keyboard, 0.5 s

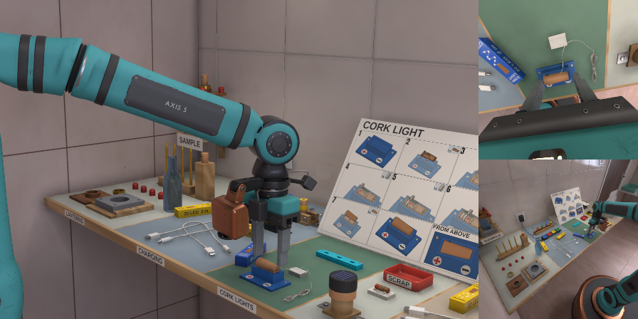R 64 435 1124, 0 100 -1, 66 -1 -75, 57. Camera 491, 0 22 98, 100 -1 0

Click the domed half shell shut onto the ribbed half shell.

> r1 x36
